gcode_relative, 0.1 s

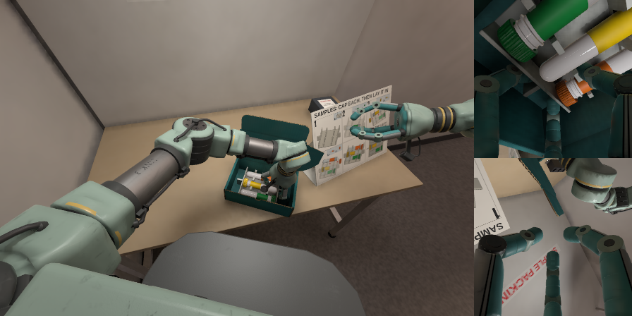R 560 -234 322, 9 94 -34, -47 34 81, 30, tips 0 -23 146, 20 12 147, -20 12 147. L 514 -66 32, 17 4 -98, 17 98 7, 48, tips 0 40 147, 27 -16 145, -22 -12 145. Base. Camera 102 12 664, 63 13 -77, 19 -98 0

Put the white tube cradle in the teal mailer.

T2 G91 G1 X0.0 Y0.0 Z0.0 A0.0 B0.0 C0.0 S49.0
T2 M100 (thumb) 0.0 2.3 0.0
T2 M100 (index) 1.0 -1.1 -1.0
T2 M100 (middle) -1.8 -1.0 -0.1
